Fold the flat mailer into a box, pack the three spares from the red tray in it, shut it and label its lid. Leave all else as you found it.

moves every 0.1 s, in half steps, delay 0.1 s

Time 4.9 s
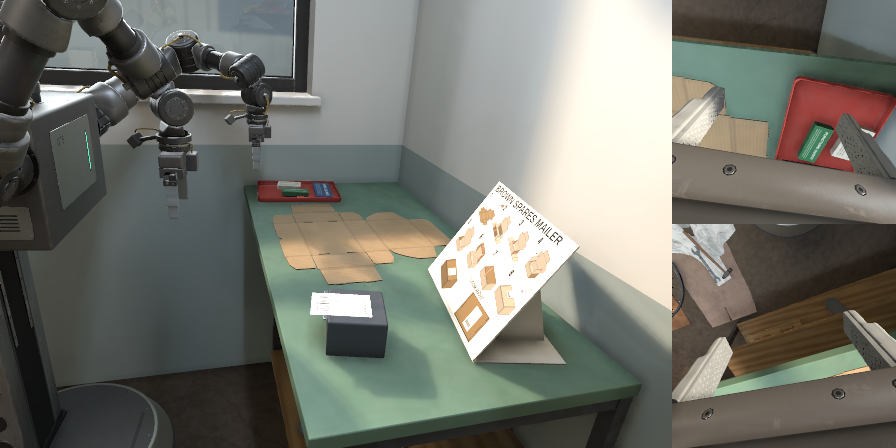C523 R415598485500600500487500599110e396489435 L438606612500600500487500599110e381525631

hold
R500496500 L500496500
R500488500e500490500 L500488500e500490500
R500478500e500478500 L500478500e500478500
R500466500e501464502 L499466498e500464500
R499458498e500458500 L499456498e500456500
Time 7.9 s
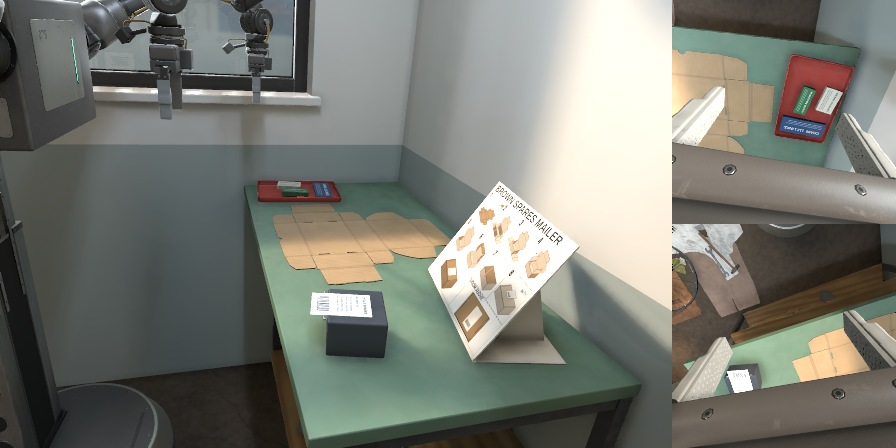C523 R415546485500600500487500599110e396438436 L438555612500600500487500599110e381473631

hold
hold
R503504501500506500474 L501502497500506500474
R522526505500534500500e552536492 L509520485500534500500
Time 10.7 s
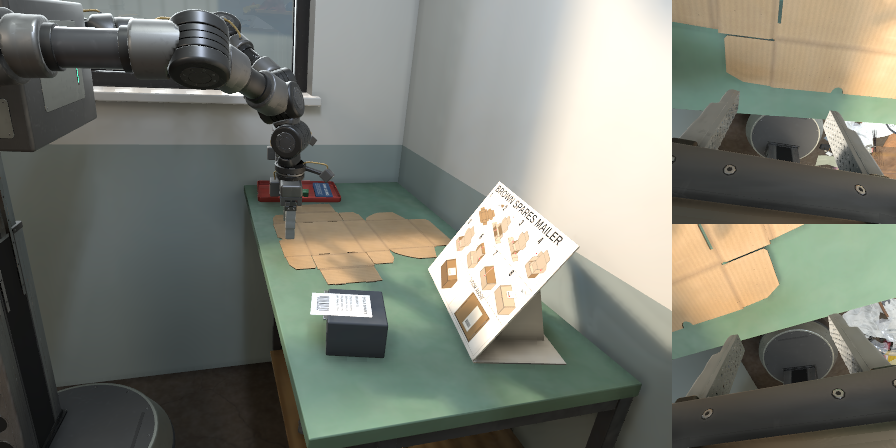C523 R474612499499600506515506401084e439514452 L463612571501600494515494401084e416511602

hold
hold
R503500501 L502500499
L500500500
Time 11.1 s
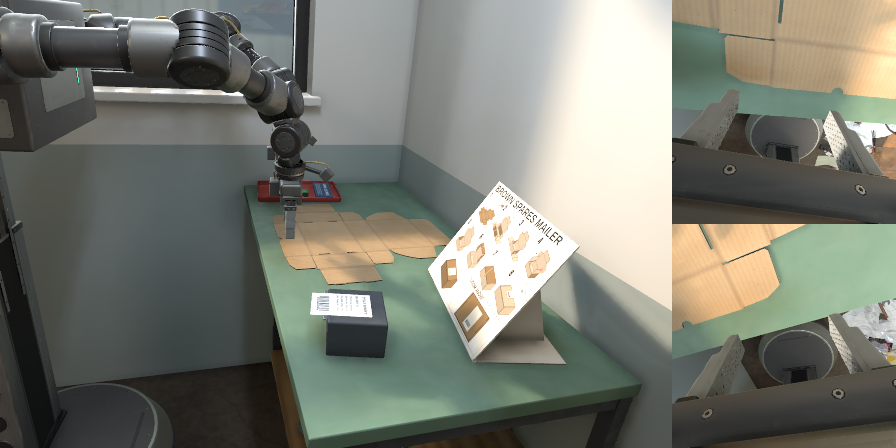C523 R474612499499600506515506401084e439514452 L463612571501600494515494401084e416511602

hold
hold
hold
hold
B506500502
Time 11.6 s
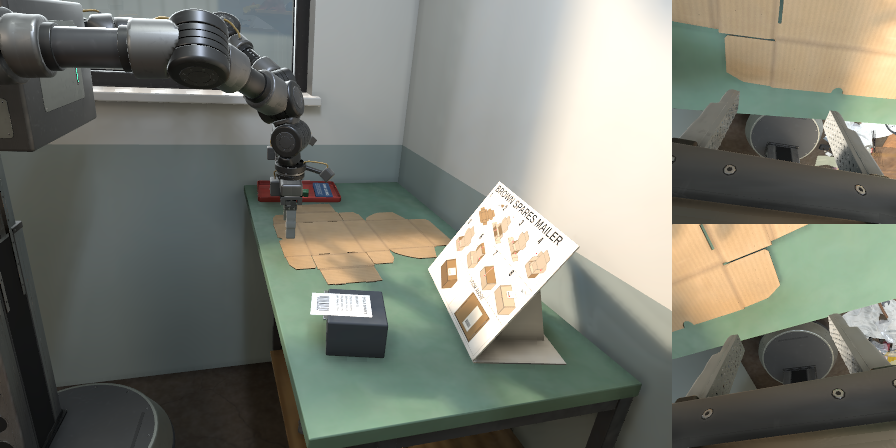C523 R475612499499600506515506401084e439514452 L463612571501600494515494401084e416511602

B517500504
B529500508
B539500511
B548501513
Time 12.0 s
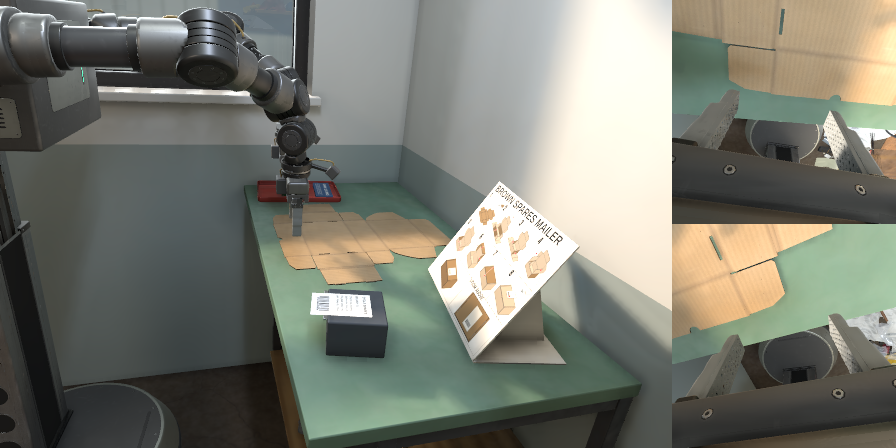C523 R480611501500600506517506402084e446514454 L468611573502600494516494402084e421511604

B555501514
B558501514
B559501514
B556501515
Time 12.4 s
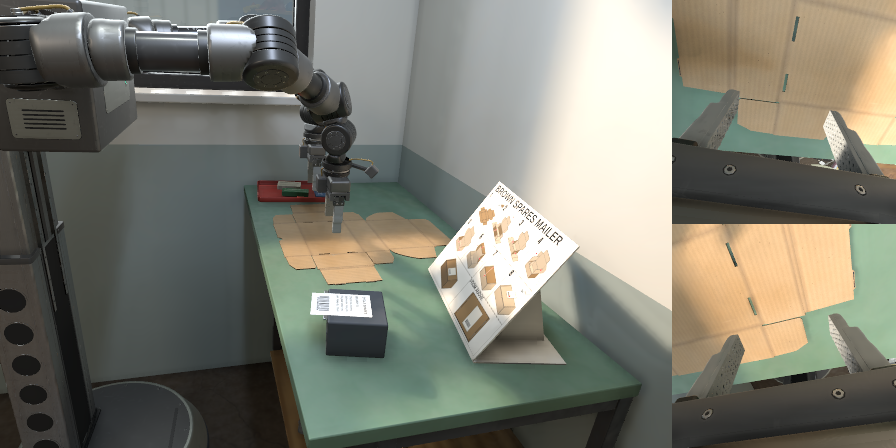C523 R503612512499600506521506402084e470514463 L488612583501600494521494402084e439511611

B552501513
B546500511
B538500509
B527500508
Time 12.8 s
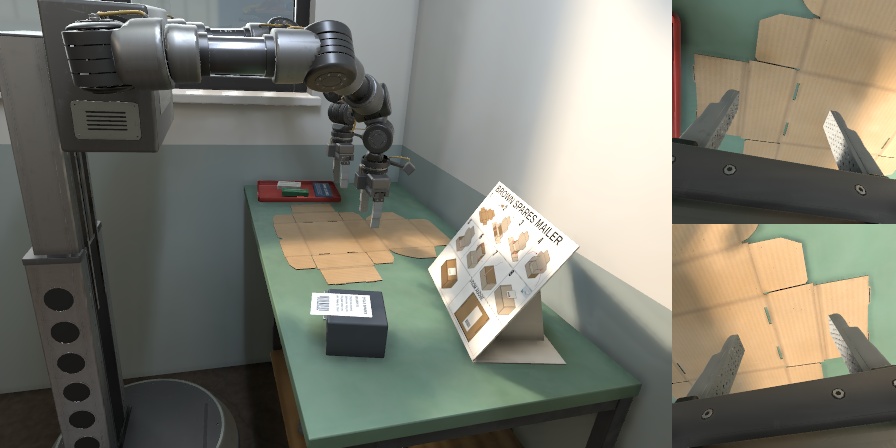C523 R526613523498600506525506403084e494514473 L508613594501600494524494403084e457511619

B514500505
hold
hold
hold
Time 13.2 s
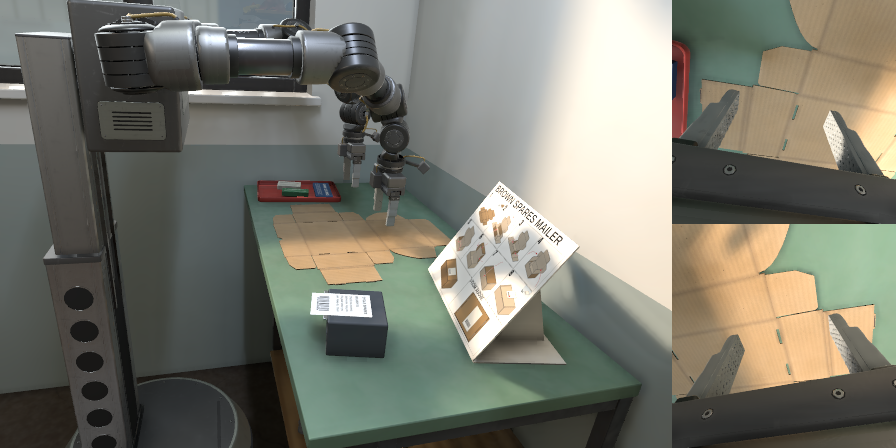C523 R533613527498600506526506404084e502514476 L514613597501600494526494404084e463511622

hold
hold
hold
hold
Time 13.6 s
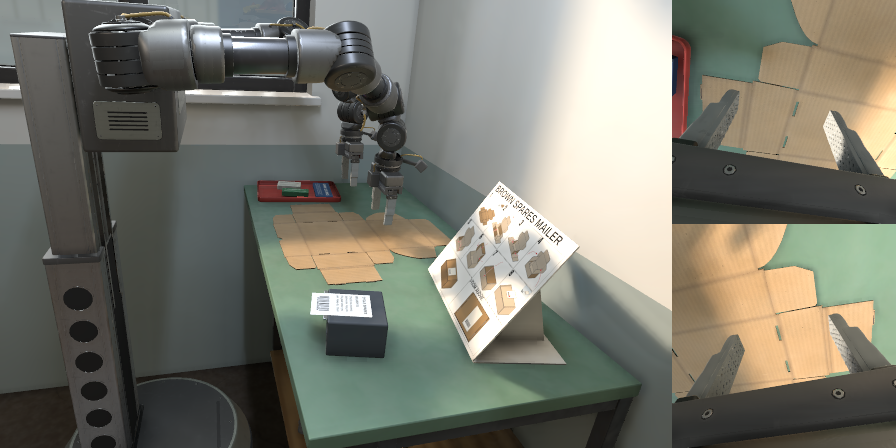C523 R532612527499600506526506404084e502514476 L513612597501600494526494404084e463511622

hold
R497522499 L497520499
R500548500 L502546499
R502568499 L504568499e509558492
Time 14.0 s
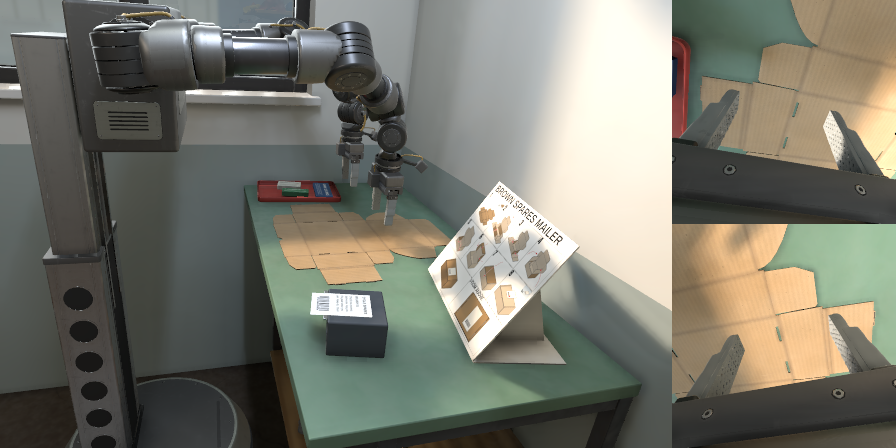C523 R532615526499600506526506404084e502517477 L513615597501600494526494404084e463514622

R504568499 L504570499e503564493
R502564499 L500566500
R499552498e494550509 L500552500
R499530498e496534505 L500530500
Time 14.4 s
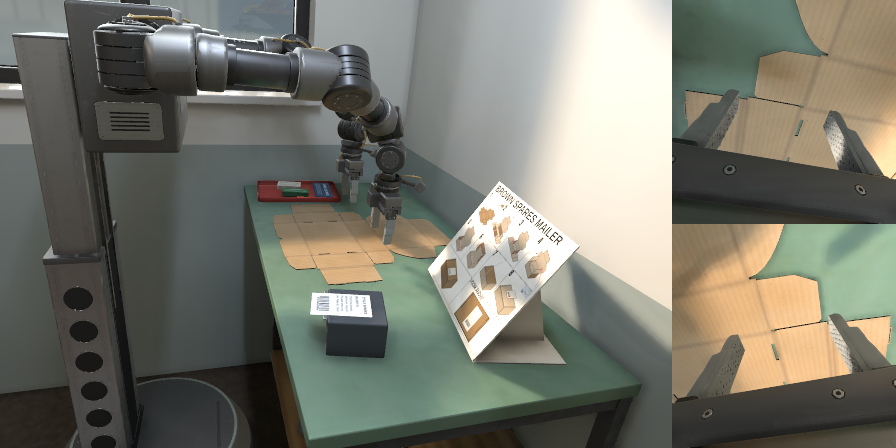C523 R533627527498600506526506404084e501525479 L514627597501600494526494404084e464523620

R499512498e498516501
R500502500e500502500
Re502504499
hold
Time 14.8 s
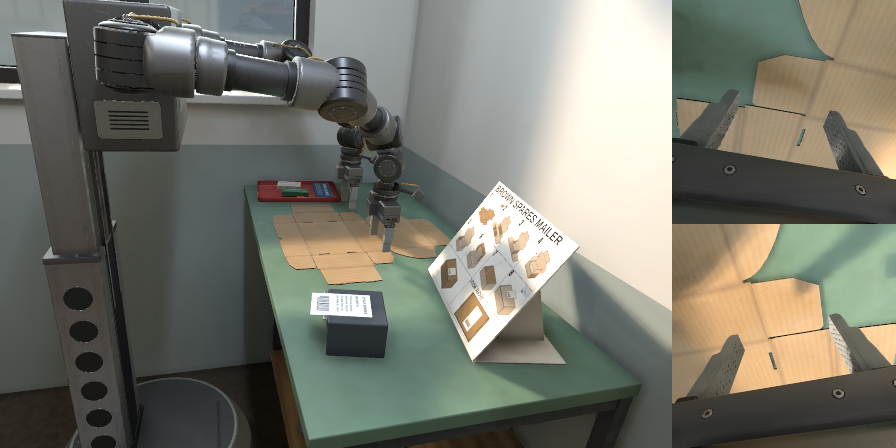C523 R533631526499600506526506404084e500529480 L514631597501600494526494404084e464526619

hold
hold
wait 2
R499498498 L497500499
hold
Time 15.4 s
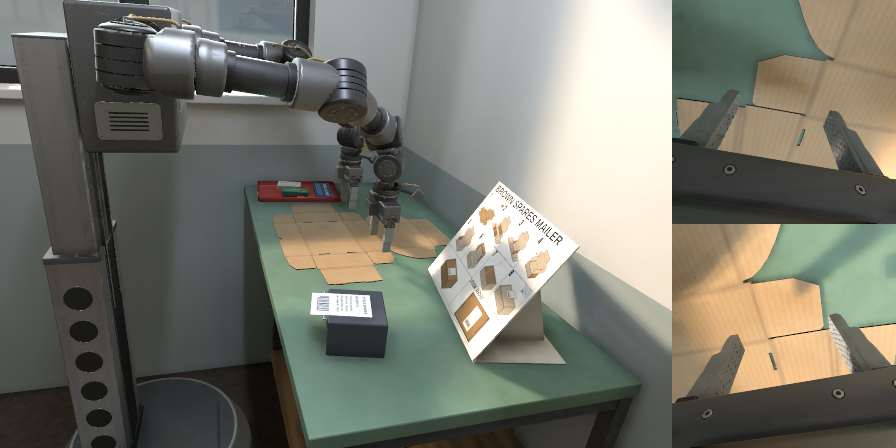C523 R533631526499600506526506404084e500530480 L514631597501600494526494404084e464526619

hold
hold
R503520498498502501500 L507518496500502500500
R507540496 L512538490
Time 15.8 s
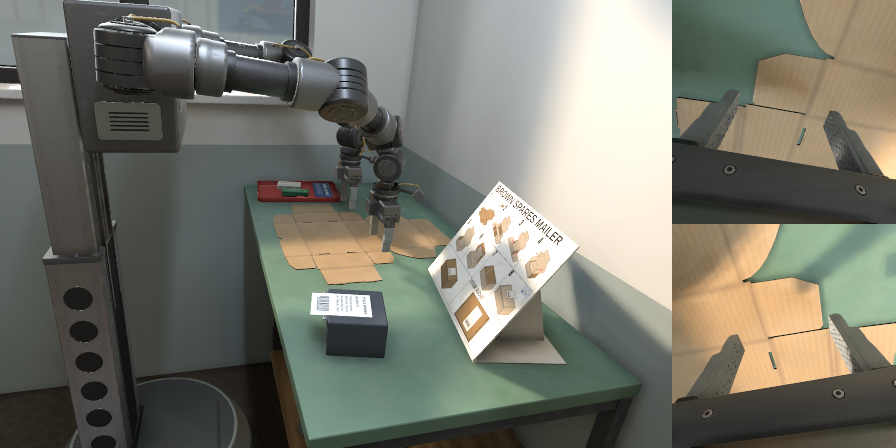C523 R533631526499600506526506404084e500530480 L514631597502600494526494404084e465527619

R506546498 L511544491
R503534498 L505534497
R500522500 L500522500
R497514499 L498514501502500499500
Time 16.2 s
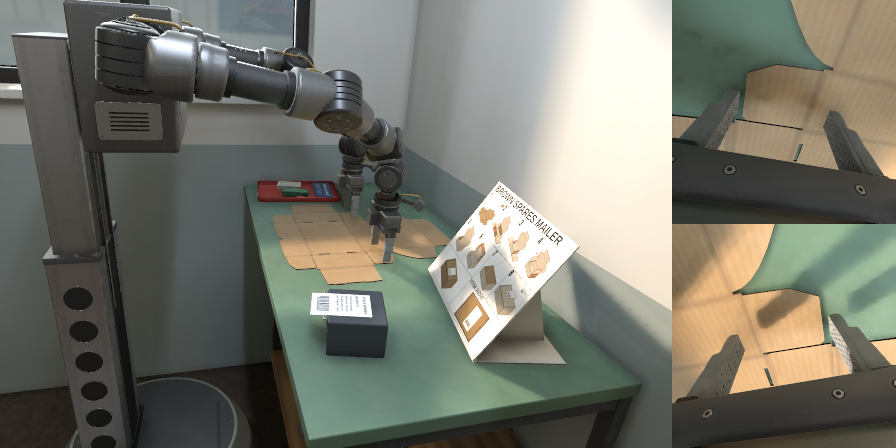C523 R534639526498600505525506403084e498537483 L515639595501600494525494403084e466533615

R498510501 L498510501
R500510500 L500510500
Re496514501
hold
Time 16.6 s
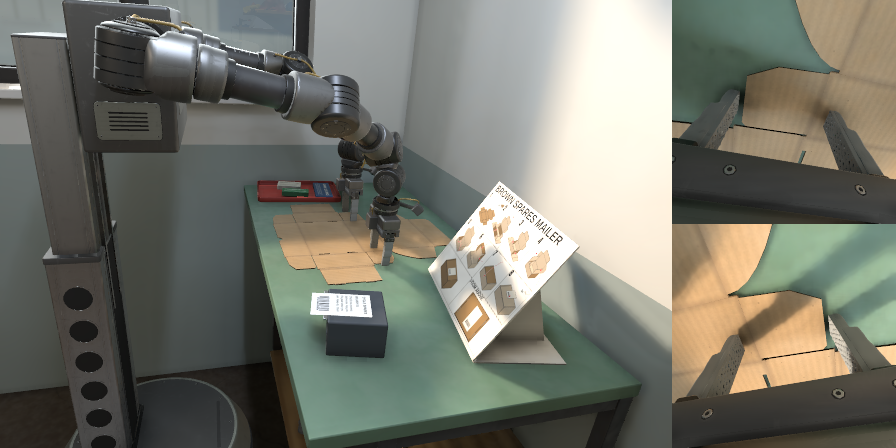C523 R533641526498600505525506403084e497539484 L515641596502600495525494403084e466534614

hold
hold
R498502504 L500502493
R495502508 L501502487
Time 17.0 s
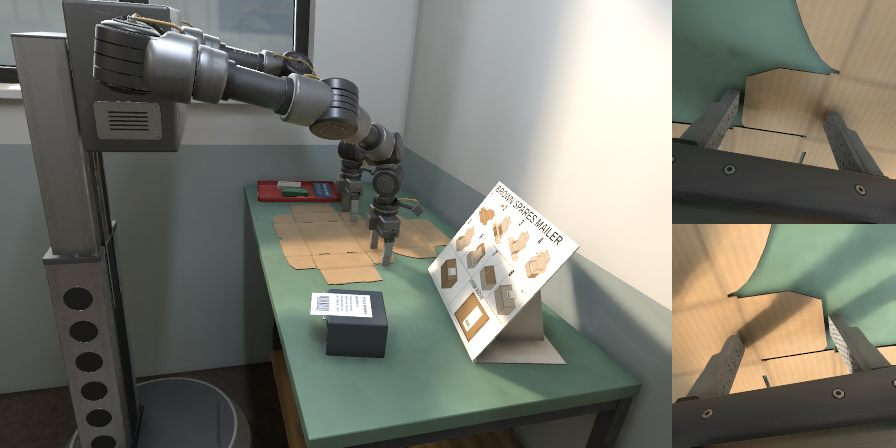C523 R533641526498600505525505403084e497539484 L515641596502600495525495403084e466534613

R496502512 L501500483
R494500513 L502498484
R496496512 L502494492
R497490509 L502490492
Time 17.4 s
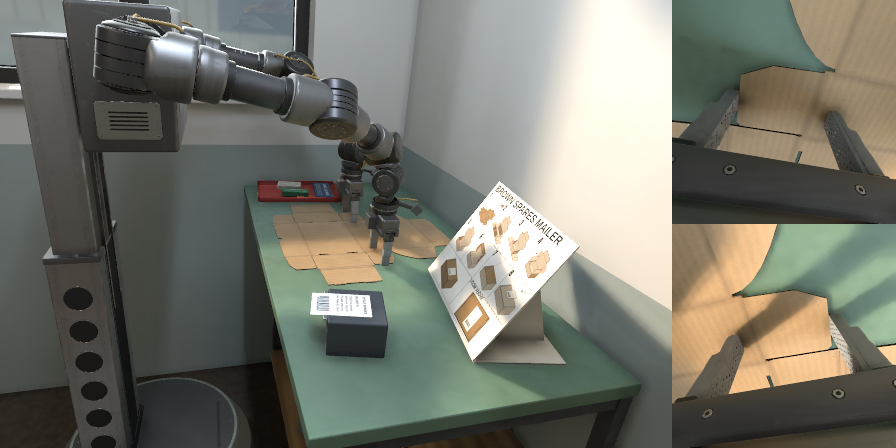C523 R533641527499600504525504403085e497539485 L515641594501600495525495403085e466534613

R497480509 L503480491
R496470512 L502472489
R494464516 L504464483
R494464520 L506462480
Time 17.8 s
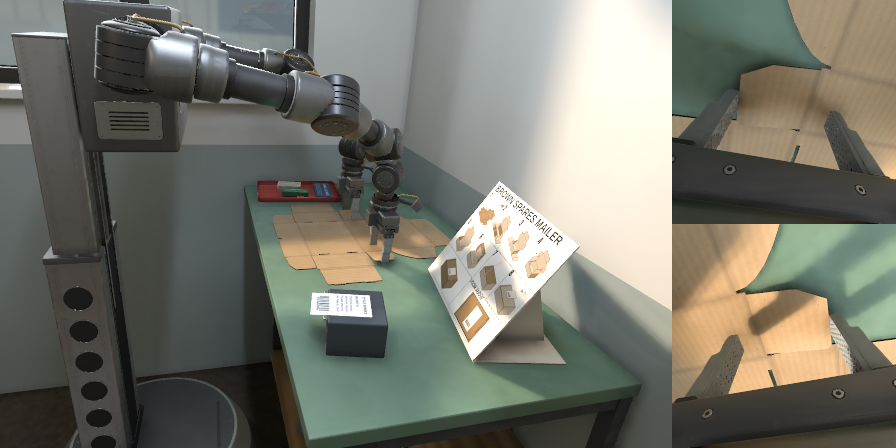C523 R533638527499600504525504403085e498537484 L515638594501600496525496403085e466532613

R493464526 L507464474
R491464530504500502491 L508466471497500499491
R490468533 L508468468
R490474535504500502481 L508472468496502501477
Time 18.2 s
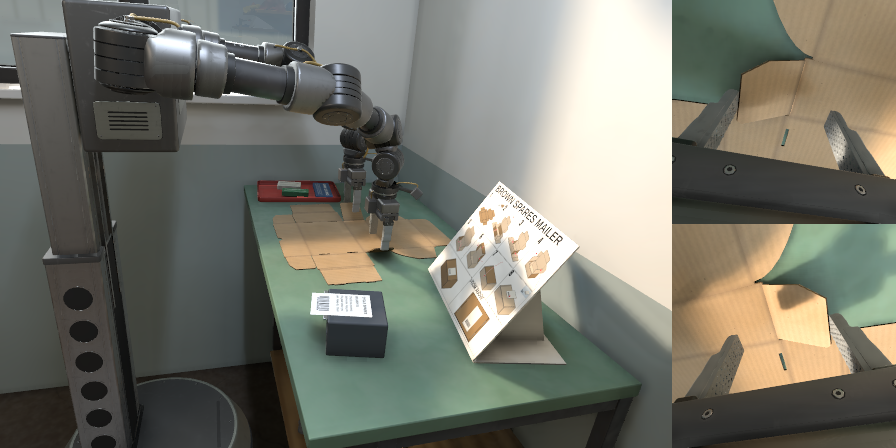C523 R532630530499600504525504403081e498532485 L516630591501600496525496403085e467527613

R490480535 L510480465494502499500
R489490538507498503482 L510492465494502499482
R492498532512498504500 L509498470487500499500
R492506529520498506486 L508506471478500495485
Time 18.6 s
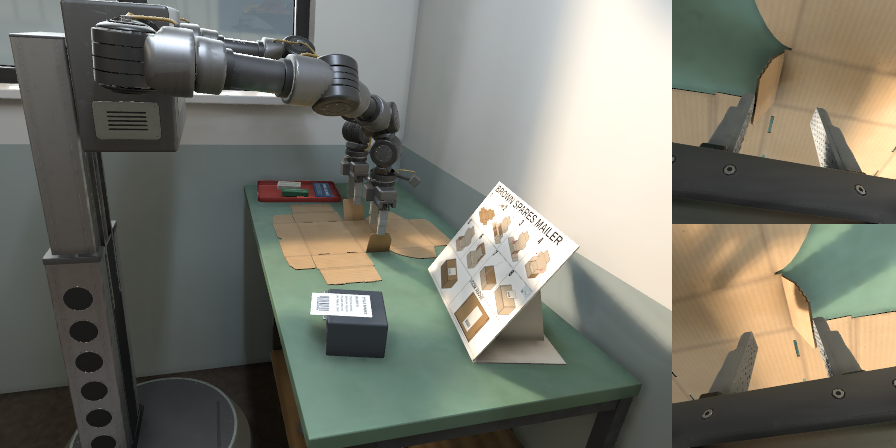C523 R530624536499600505525505403046e497528488 L518624585502600495525495403046e468523611

R493516526526500507500 L508514476472500494500
R494522528530500509490 L506522477470500494490
R495532525531500511500 L506530477468500492500
R496536519530500509500 L505536482470500494500
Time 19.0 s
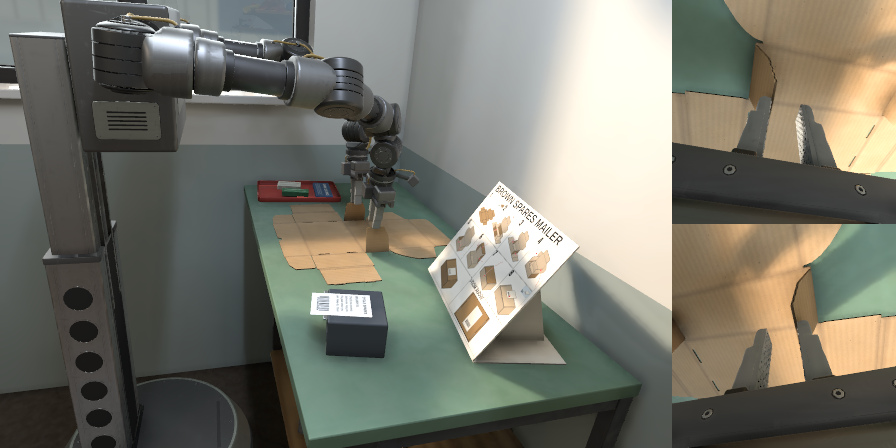C523 R529624541495598520525520405023e500530482 L519624580505598480524479405023e466526616

R497536521529500508500 L507534478471500492500
R495524522528500506500 L507524478474500493500
R491524520522500505500 L505522478478500493500
R493524519517500504500 L502524482484500494500
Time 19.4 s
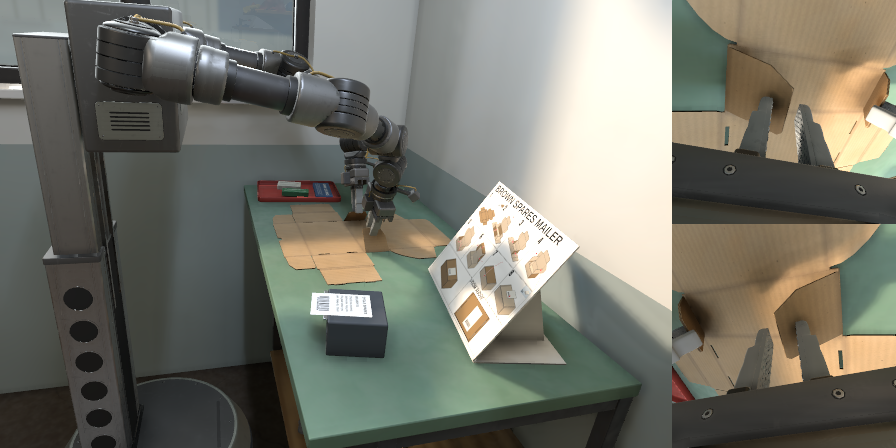C523 R528631545489592538523539411024e500538474 L520630576510592462523460411024e462534622

R495524515509500503500 L502524484491500497500
R498522511 L503522491
R499514506 L501514494
R498502501499500498500 L500502500
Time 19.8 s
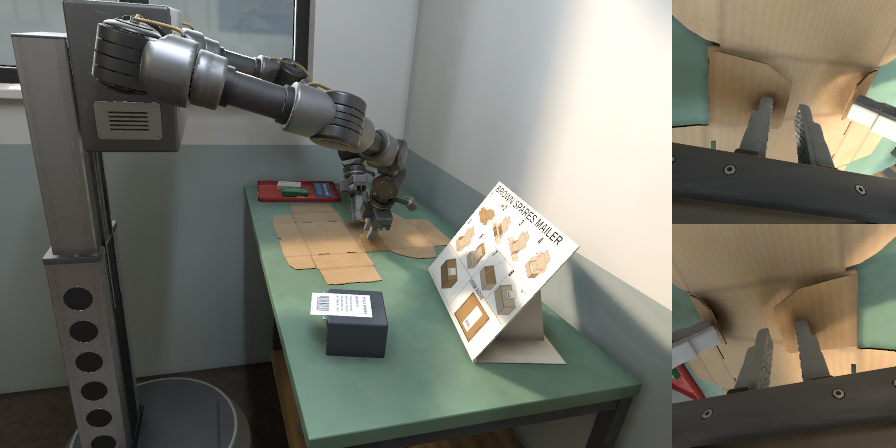C523 R527635548487588545522547414024e499543474 L521635573512588455522453414024e461540621

R500478493491500497500 L499478506509500503500
R503456486482500495500 L496456512518500505500
R506444480474500493500 L496444519528500506500e523432488
R505446471468500492500 L489446526532500508500e518426484
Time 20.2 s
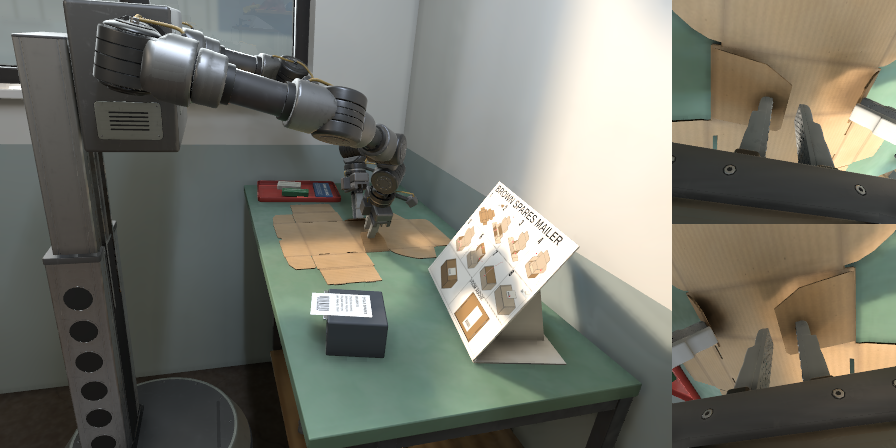C523 R527632547489591540523541412024e500540475 L521631574510591460523458412024e462536621

R491450461466500491500 L472448530534500509500
R473456451468500492540 L451456532532500508540
R444472443478500495540 L424472523523500506540
R422488439486500497540e517470441 L403488515515500505540
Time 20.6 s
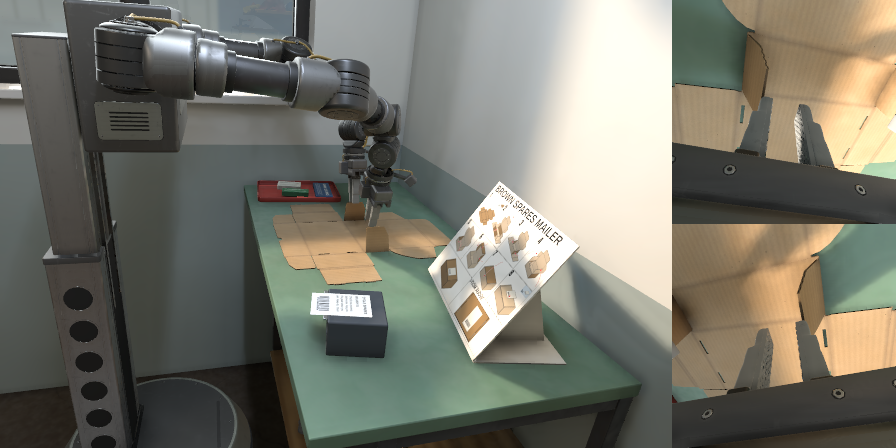C523 R526622540495598519525520405024e501528477 L516621579506598481524480405024e464522620

R410508439492500498540e516494440 L392508510509500503540
R410522442493500500539e509510449 L395522506507500503540
R409536445493500500500e505524456 L393538505505500504531
R413540447494500499500e503524467 L398542504504500502500
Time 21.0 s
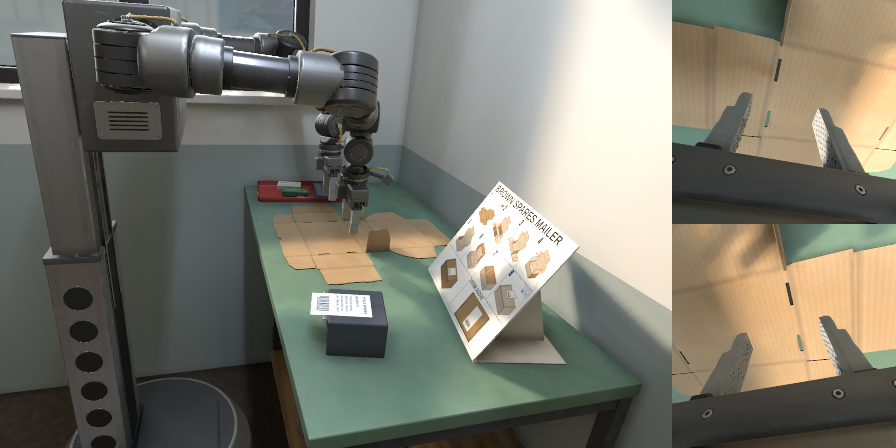C523 R509622528497599512525512404074e504525466 L495622582504599489525488404068e459520629

R413544447494500499500e500532474 L398544504504500502500
R414542448496500501500 L401540502506500501500
R425536454496500501500 L411536503506500501500
R438528464496500501500 L429528501504500502500
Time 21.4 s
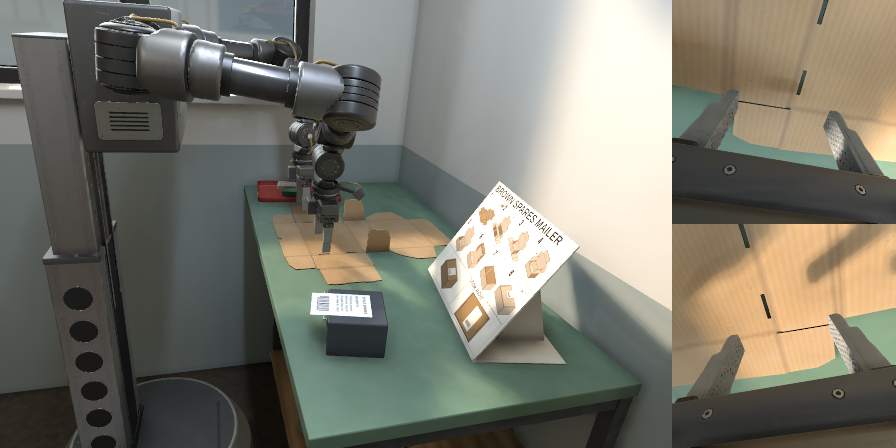C523 R492630517498600508525508403084e504531460 L475630583503600492525492404084e455526635

R464518478 L458516501
R485508491
L498502501
hold
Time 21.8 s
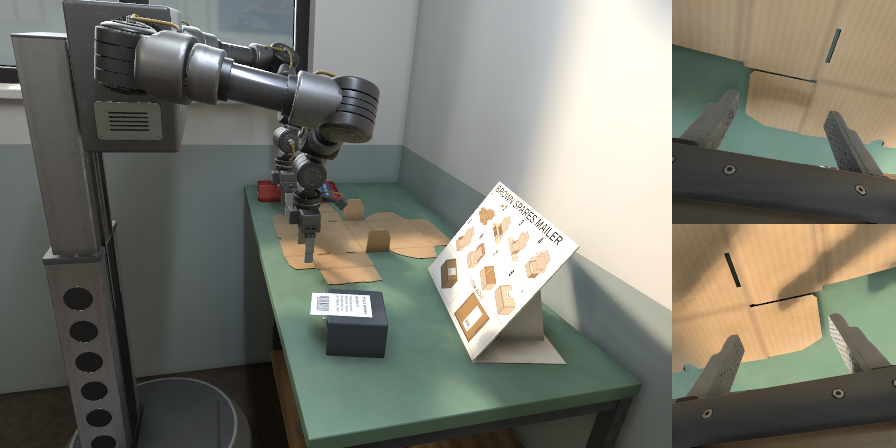C523 R484634512498600506525506403084e504535458 L466634583502600494525494403084e453530636

hold
R498516501 L499516498
R498532501 L498532497
R497538502 L498538497
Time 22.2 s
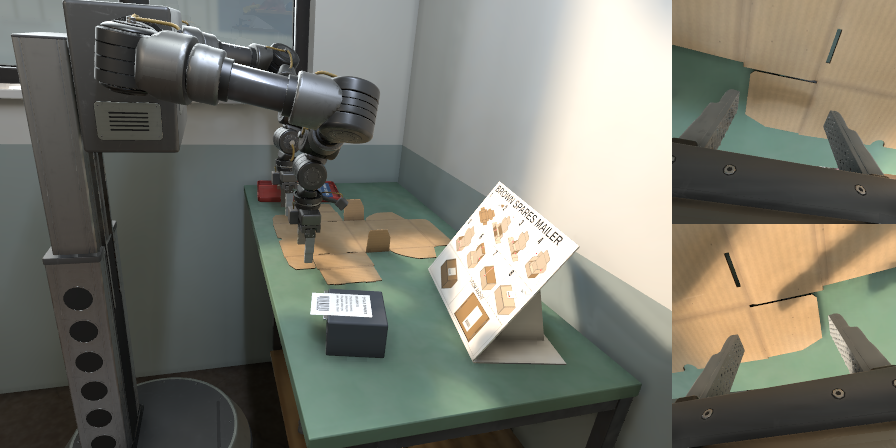C523 R484635512498600506525506403084e504536458 L466635583502600494525494403084e453531636

R499528503 L502528496
R497516507 L503516493
R497506509 L501504490
R496502512 L501502487
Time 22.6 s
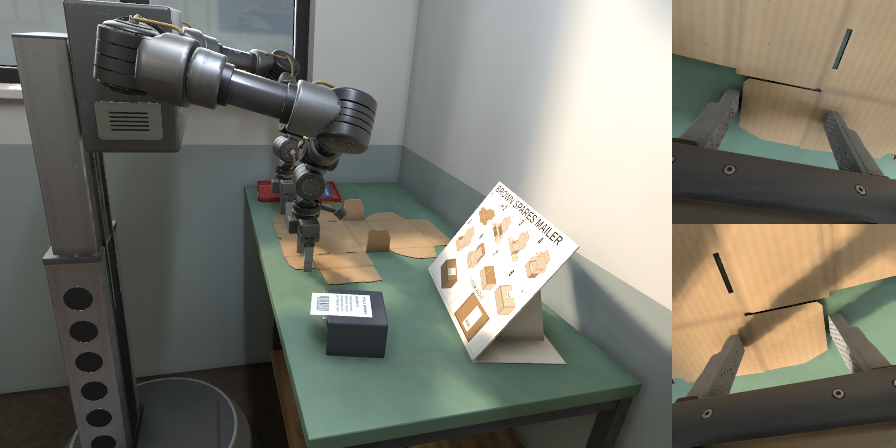C523 R483641513498600505525506403085e503540459 L466641582501600494525494403085e453535635

R495500515 L504500488
R496496512 L505496492
R498490511 L505490492
R498480511 L503478491e505480497
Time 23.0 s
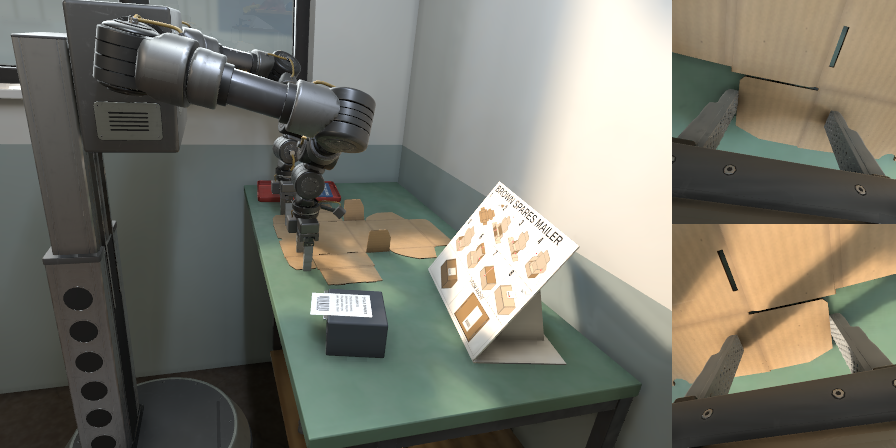C523 R483641514498600504525504403086e502540461 L466641581501600495525495403086e454535633

R496470512 L501470487
R494464516 L504464483
R493462519 L503464479
R493462526 L507462474
